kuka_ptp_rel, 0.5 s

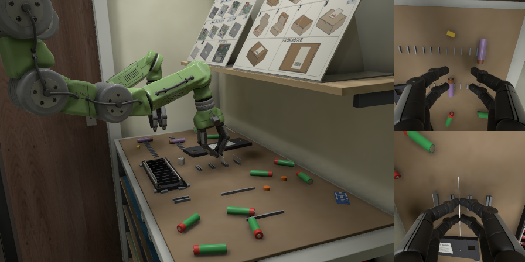R joints -23 5 55 42 138 113 -14, 577 -4 920, 19 0 -98, -98 1 -19, 0, tips 18 -5 146, 18 6 146, -18 6 146, -18 -6 145. L joints 21 -12 61 66 116 152 6, 464 345 945, 0 0 -100, 0 100 0, 40, tips 18 28 147, 18 -27 147, -18 -27 147, -18 28 147. Torso joints 766. Base. Camera 183 -1042 1279, 29 92 -25, 95 -32 -5

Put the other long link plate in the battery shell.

R: PTP_REL {A1 -2.11, A2 -18.27, A3 14.10, A4 6.86, A5 -6.56, A6 16.17, A7 -7.16}
R: GRIP(0.3)
L: PTP_REL {A1 -0.01, A2 0.13, A3 -0.10, A4 -0.08, A5 0.03, A6 -0.04, A7 0.05}
L: GRIP(40.4)
